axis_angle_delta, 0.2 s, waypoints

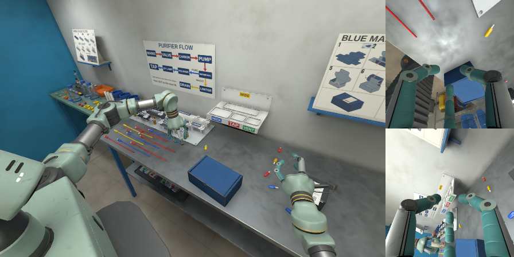R 717 -172 266, 83 55 -4, -13 12 -98, 40, tips 0 -28 147, 24 14 147, -24 14 147. L 576 335 171, 2 -21 -98, 100 9 0, 46, tips 0 31 146, 27 -15 146, -27 -15 146. Base. Camera 168 -281 784, 51 62 -59, 74 -67 -8

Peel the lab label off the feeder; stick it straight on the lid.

right position: 0.8 -7.2 -6.4; rotation: -0.38 0.31 -0.87 20.3; gripper: 4.0; thumb: 0.0 0.0 0.0; index: 0.0 0.0 0.0; middle: 0.0 0.0 0.0
left position: 0.0 0.0 0.0; rotation: 1.00 0.05 0.02 0.2; gripper: 4.6; thumb: 0.0 0.0 0.0; index: 0.0 0.0 0.0; middle: 0.0 0.0 0.0
base: 0.0 0.0 0.0
